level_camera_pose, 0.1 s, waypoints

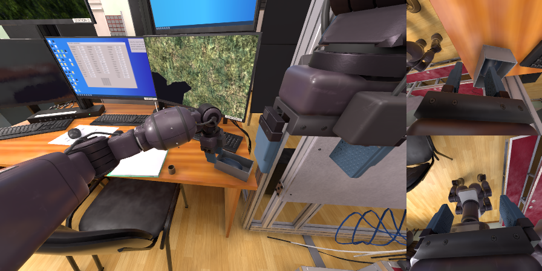R 130 123 127, 0 100 0, 100 0 -7, 94. L 47 374 403, 16 98 -8, 52 -1 85, 47. Camera 474, 0 57 82, 100 0 0
R533531282500600500600500493094 L512594351516598492552499585047

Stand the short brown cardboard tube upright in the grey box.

L504594351517598491552499585047
